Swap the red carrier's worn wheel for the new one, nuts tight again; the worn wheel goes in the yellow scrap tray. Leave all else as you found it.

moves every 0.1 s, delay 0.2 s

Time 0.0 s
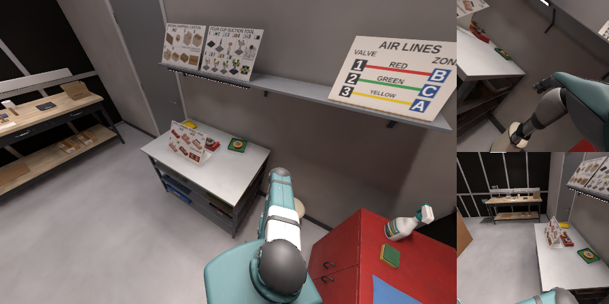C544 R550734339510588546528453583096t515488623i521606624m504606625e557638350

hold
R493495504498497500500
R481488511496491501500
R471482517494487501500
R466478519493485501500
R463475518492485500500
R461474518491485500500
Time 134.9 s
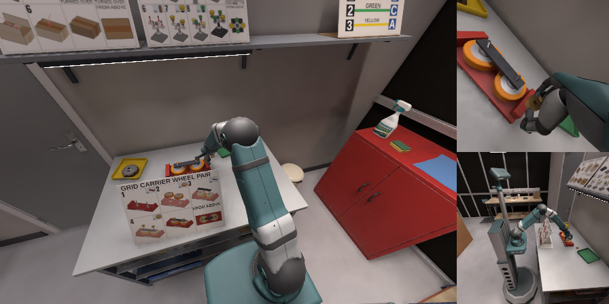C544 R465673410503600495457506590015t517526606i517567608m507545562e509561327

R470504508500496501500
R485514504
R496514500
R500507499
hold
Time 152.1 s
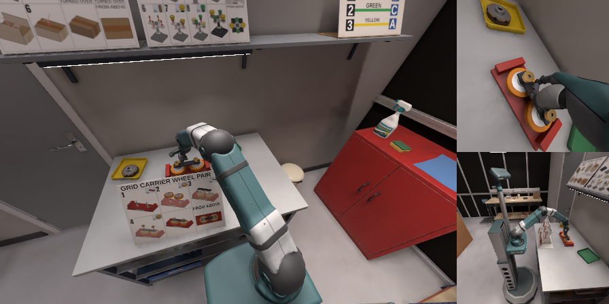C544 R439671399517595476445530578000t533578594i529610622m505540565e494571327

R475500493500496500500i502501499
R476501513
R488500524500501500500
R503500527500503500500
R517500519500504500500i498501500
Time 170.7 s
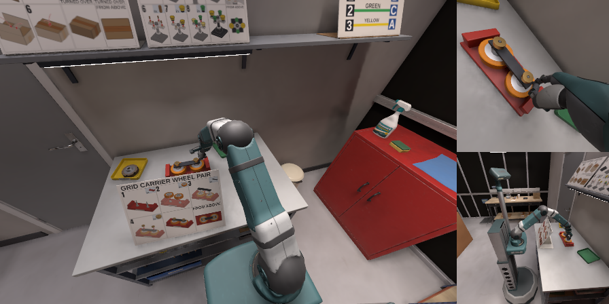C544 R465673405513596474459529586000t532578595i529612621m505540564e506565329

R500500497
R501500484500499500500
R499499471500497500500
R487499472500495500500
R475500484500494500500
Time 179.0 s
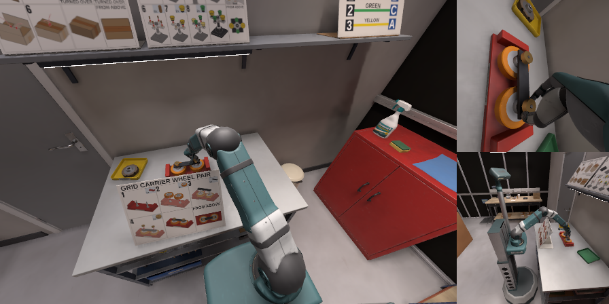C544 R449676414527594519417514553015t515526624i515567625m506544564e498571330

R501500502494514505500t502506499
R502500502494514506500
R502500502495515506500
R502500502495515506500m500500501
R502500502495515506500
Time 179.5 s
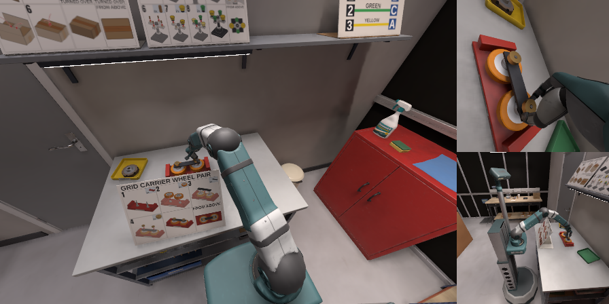C544 R449676414520598501431514571016t514525624i516567625m506545563e498573332

R502500502495515507500
R502500502496516507500
R502500501496515507500
R502500501497515507500
R502500501498513506500t503507498
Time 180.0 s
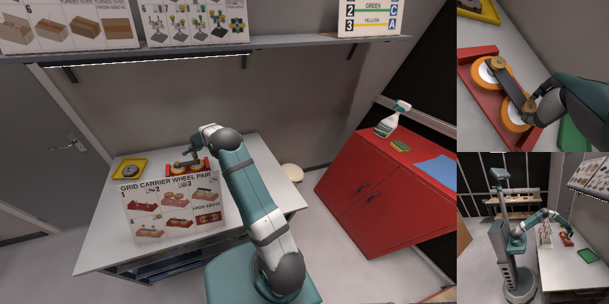C544 R449676414506599487453514587016t514525624i516567625m506545564e499573332

R502500501499507503500t504509498i500494499
Rt504511498i500492499m500500499
Rt504512498i501490498
R500500500500500500500t503514497i501489497
R500500500499503501500t503515496i501488496
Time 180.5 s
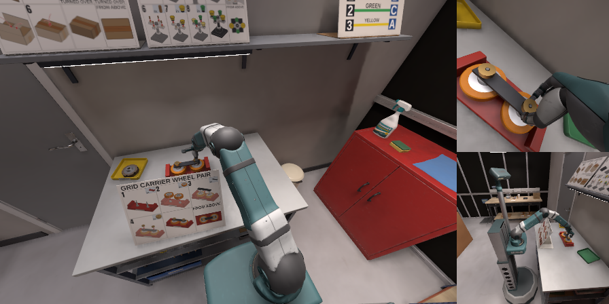C544 R449676414495599484467514593016t515525624i515567625m506545564e500572332

R501500500498508504500
R502500500498513507500t504515496i502488497
R503500500498514508500
R503500500499514508500
R503501500499513508500
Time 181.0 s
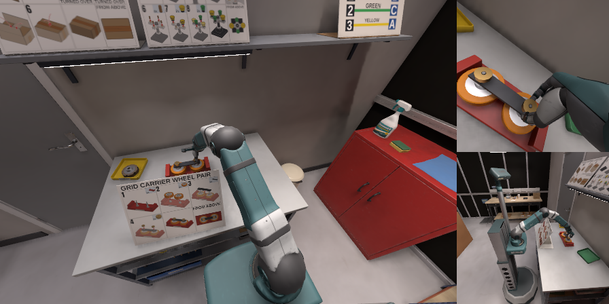C544 R449676414488598483477514596015t514525624i515566625m506545563e501571332

R503501500499513508500
R503501500499512508500
R502501500500510507500
hold
R501500501499502501500
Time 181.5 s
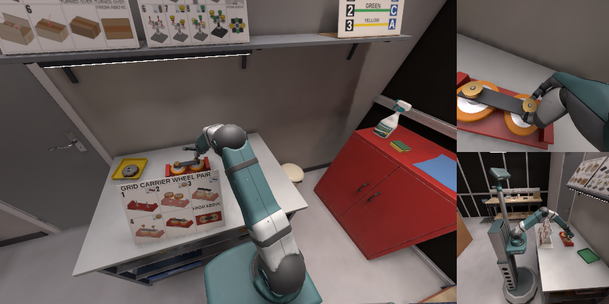C544 R450676414471595486497514599015t514526624i516567625m506545563e502569331

hold
Rt507515496
R501500501500500500500t504509498i500492498
Rt501502500i500499500
Rt500498500i500502500
Rt500497500i500504500
Rt500496500i500505500
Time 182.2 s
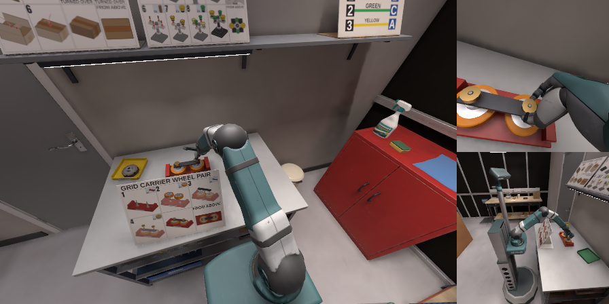C544 R450676414465593488503514599016t513525624i516567625m506545563e502569331

hold
Rm500500501
Rt501499500i500502500m500499505
Rt502499500m500499506
Rm500500506
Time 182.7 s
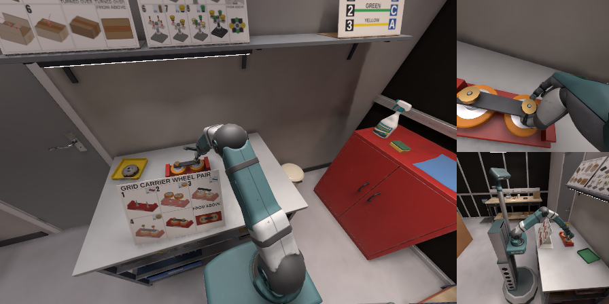C544 R450676414465593488503514599023t513520624i516572625m506545563e502569331

Ri499501500m500500506
Rm500500505
Rm500499504
R500500500501498499500t500498500i500502500
R499500500502492496500
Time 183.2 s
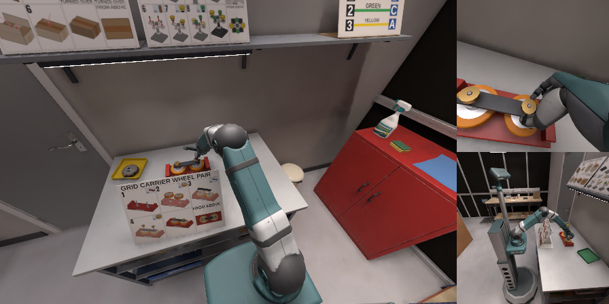C544 R450676414465593488503514599025t515520624i515574625m506544572e502569331

R498500499504487493500
R498499499505486492500
R498499500505486492500
R498499500504486492500
R498500500504486492500
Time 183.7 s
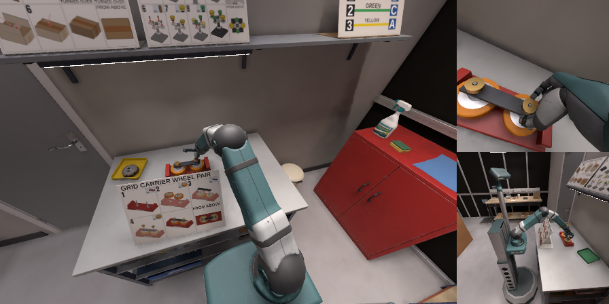C544 R450676414476596488488509599027t515518624i515576625m506543574e502569331

R498499499505485492500
R498499499505485492500
R498500499505486492500
R498500499504486492500
R498500499504486492500
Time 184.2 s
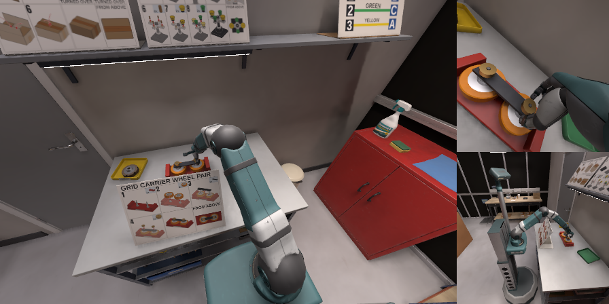C544 R450676414492599492465505594027t515518624i515576625m506543574e501570331

R498500499505486492500
R498500498505486492500
R498500498505486492500
R499500499505486492500
R499500499505486492500
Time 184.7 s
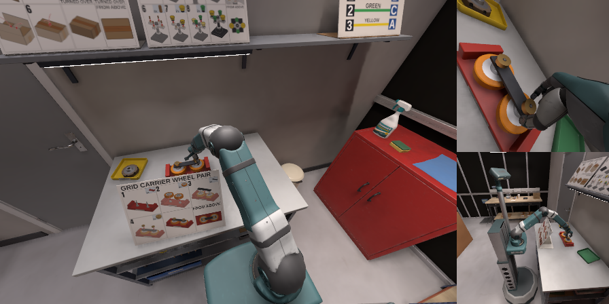C544 R449676414510599502440504580027t515518624i515576625m506543574e500570330

R498500498505486492500
R498500498505486492500
R499500498505486492500
R499501498505486492500
R499501498505486492500
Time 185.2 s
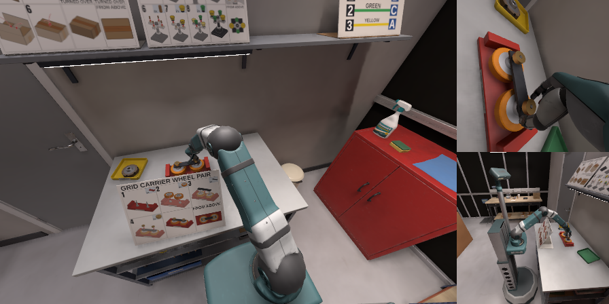C544 R449676414522596516421508561027t515518624i515576625m506543574e499570330

R500500499504488493500
R500500499
hold
R500500500500500500500
hold
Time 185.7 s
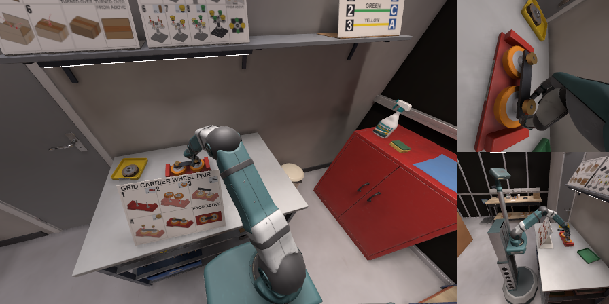C544 R449676414529591529411514544027t515518624i515576625m506543574e498570329

Rt501505500i500495500
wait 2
Rt500503500i500495500
Rt500503500i500495500
Ri500495500
Rt500498500i500495500
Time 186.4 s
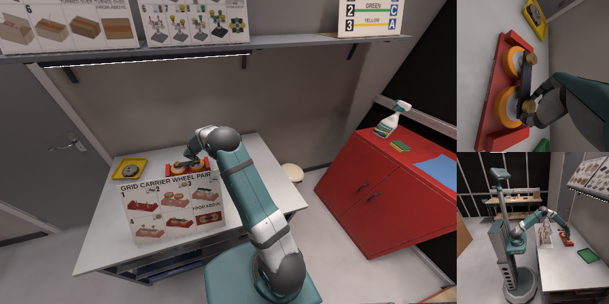C544 R449676414529591529411514544019t515523624i515571625m506543574e498570329

Ri500495500
Rt500502500i501498500
Rt500509499i501492498m500500499
Rt501515497i502487496m500500497
Rt501515496i502484495
R501501500499501500500t501516496i503483495m500500497
R501500501496506502500m500500497
R501500501494510503500m500500497
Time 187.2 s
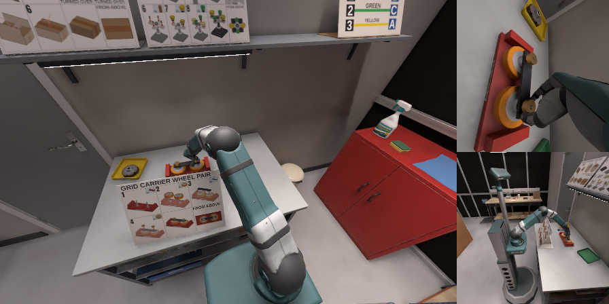C544 R449676414529591529411514544016t515525624i515567625m506543572e498570329

R501500502493511504500m500500497
R501500502493512504500
R501500502493513504500t503515496m500500497
R502500502493514505500
R502500502494514505500t506516496m500500497
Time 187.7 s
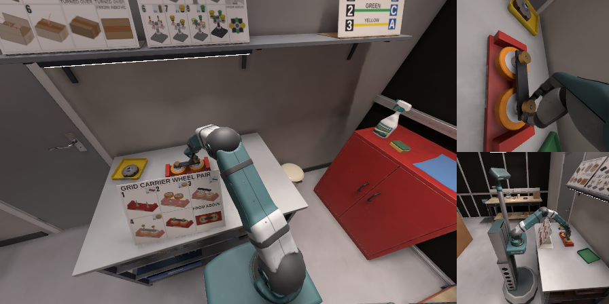C544 R449676414526595515419514557016t513524624i515566625m507543568e498571330

R503500502494514505500
R503500502494515505500
R503500503494515506500i501485496m500501498
R503500502495515506500
R504500502496516507500
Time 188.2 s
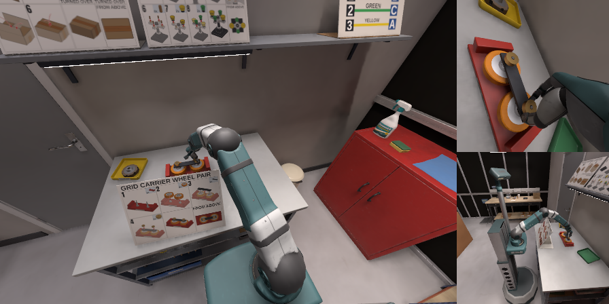C544 R449676414518598498435514574015t513524624i516566625m507543564e498573332

R504500502496516507500t507516496i502486496m500501500
R504500502496516507500
R504500501496516507500
R504500501497513506500
R503500501499507503500
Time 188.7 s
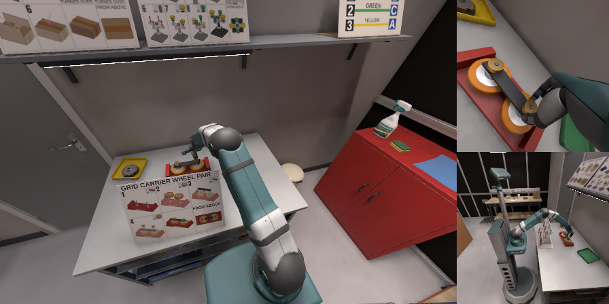C544 R449676414503599486457514589016t512525624i515565625m507545563e499573332

hold
Rt509516496
hold
R502500500499503501500
R503500500498509504500
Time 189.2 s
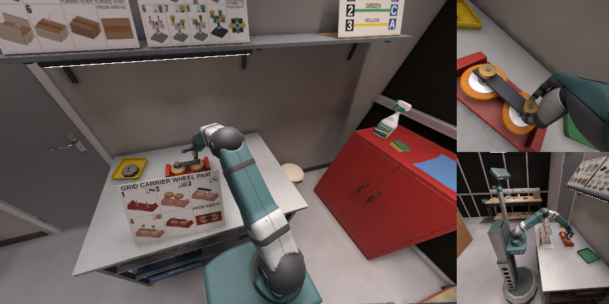C544 R449676414495599484467514593016t512525624i516566625m507545563e500572332

R504500501498513507500
R504500500498514508500
R504500500498514508500
R504501500498514508500
R506501500499514508500
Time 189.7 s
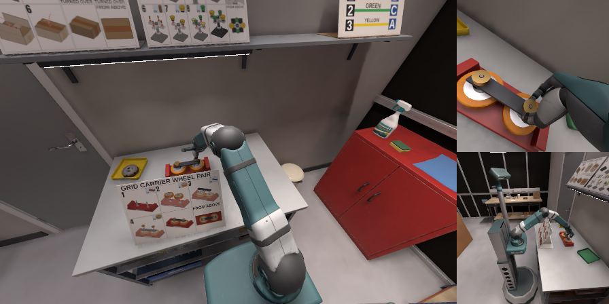C544 R449676414484597483481513597016t513525624i516566625m507545563e501571332

R506500500499513508500
R505500500499510507500
R505500500500506504500
hold
Rt501513497
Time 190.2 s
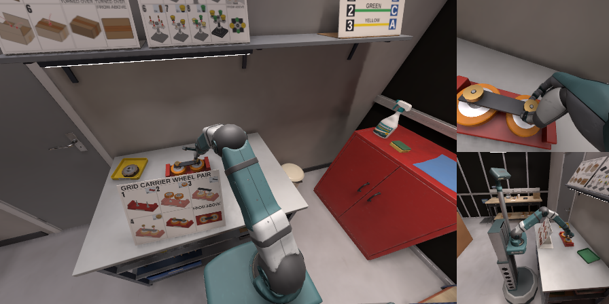C544 R449676414467593487501514599015t517526624i516566625m507545563e502569331

hold
Rt499508499i500491498
Rt500501500i500499500
Rt500498500i500502500
Rt500497500i500503500
Rt499496500i500503500
R501500501
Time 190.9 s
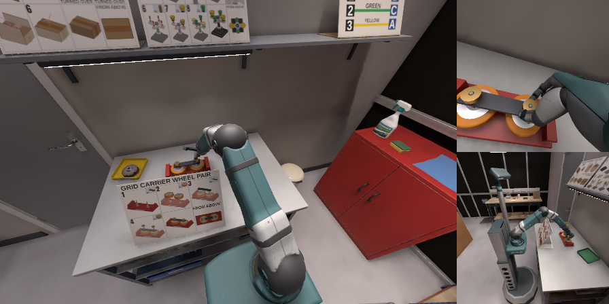C544 R450676414465593488503514599017t522525624i516568626m507545563e502569331

Rt499499499
hold
hold
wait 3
R498484500500498499500t498496501i500506500m500499504
R496471499501496498500t497495501m500498507
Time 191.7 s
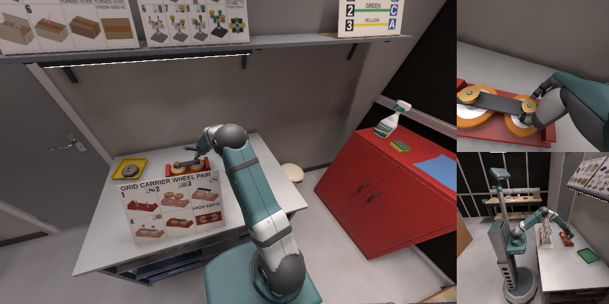C544 R450676414465593488503514599021t520522623i516570626m507545563e502569331

R493474497503491495500t496496501m500498507
R489484497504486493500m500500506
R486491498504484492500t498499500m500500505
R486495497504484492500
R486497495504484492500t499500500
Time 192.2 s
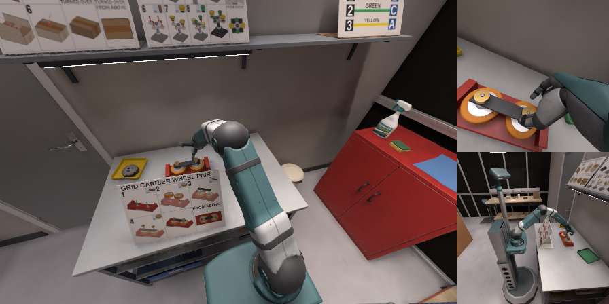C544 R447666414475596488488509599028t516517625i516576626m507543571e503565328

R486497496505484493500i499500500
R486499496505485493500
R486500496505485493500
R487500496505484493500
R487500495505484492500
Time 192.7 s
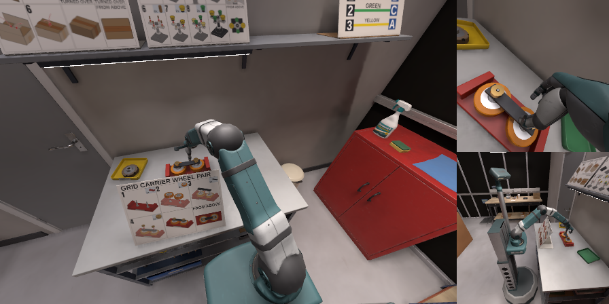C544 R440665412493599492460505592028t515517624i515576626m507543574e499566327

R486500495505484493500
R487501495505485493500
R487501495505484493500
R487501495506484493500
R487502495506484493500
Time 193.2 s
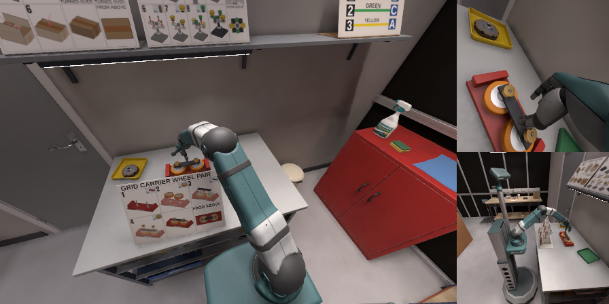C544 R434665410508600502435504576028t515517624i515576626m507543574e495568326

R487501495505485493500
R487501495505485493500
R488501495506484493500
R488501495506484493500
R487501495506485493500
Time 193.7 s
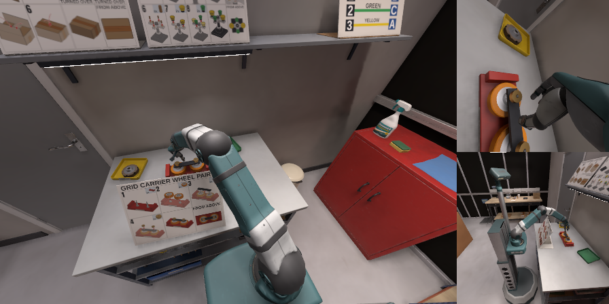C544 R427666408519597516416507554028t515517624i515576626m507543574e492570325

R488502495506485493500
R489502495506486494500
R493501496504491496500
hold
hold
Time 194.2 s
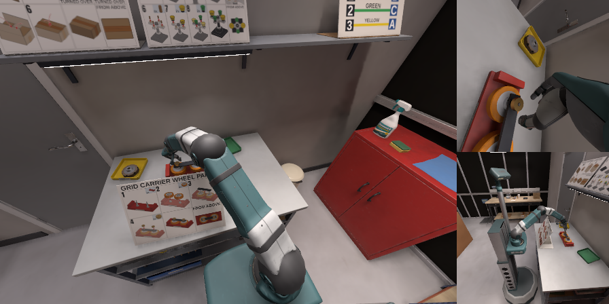C544 R422666406524592532406513531028t515517624i515576626m507543574e488572324

hold
R500511500
R500523500
R500525500
R500518500
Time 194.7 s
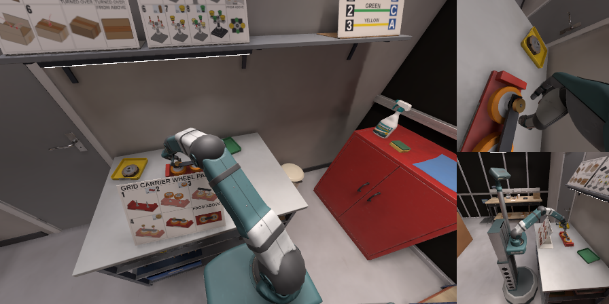C544 R421670406524591533405514529028t515517624i515576626m507543574e487573324

R500509500
R500503500
hold
Ri501501500
Rt500505500i501494500
hold
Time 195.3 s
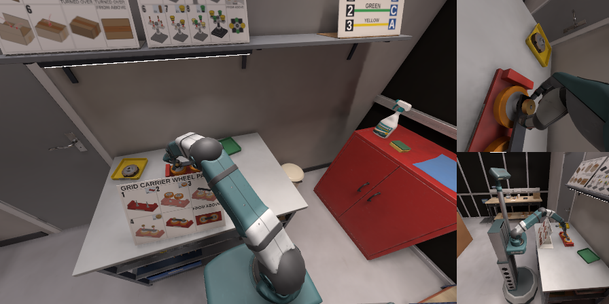C544 R421676406524591534405514529028t515517624i514576626m507543574e486577326

Rt500505500
Rt500505500i501499500
hold
Rt500501500i501496500
Rt500504499i501491499m500500499
Rt500509498i501485497m500500497
Rt501515496i503481495
